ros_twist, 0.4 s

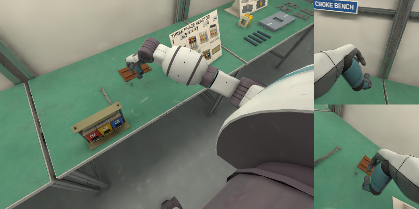R 719 -308 851, -1 1 -100, 100 9 -1, 7, tips 24 38 133, 26 77 135, 9 54 93. L 758 480 1144, 52 -52 -67, -84 -44 -32, 18, tips 24 -31 134, 25 -86 135, 8 -54 93. Base. Camera 127 -41 1500, 45 -32 -83, -58 -82 0

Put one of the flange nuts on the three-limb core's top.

right_twist: {linear: {x: 0.059, y: -0.064, z: -0.117}, angular: {x: 0.00, y: 0.00, z: -0.16}}
right_gripper: {position: 0.007}
right_thumb: {thumb_x: 0.000, thumb_y: 0.000, thumb_z: 0.000}
right_index: {index_x: 0.000, index_y: 0.000, index_z: 0.000}
right_middle: {middle_x: 0.000, middle_y: 0.000, middle_z: 0.000}
left_twist: {linear: {x: 0.000, y: 0.000, z: 0.000}, angular: {x: 0.00, y: 0.00, z: 0.00}}
left_gripper: {position: 0.018}
left_thumb: {thumb_x: 0.000, thumb_y: 0.000, thumb_z: 0.000}
left_index: {index_x: 0.000, index_y: 0.000, index_z: 0.000}
left_middle: {middle_x: 0.000, middle_y: 0.000, middle_z: 0.000}
cmd_vel: {linear: {x: 0.000, y: 0.000}, angular: {z: 0.000}}
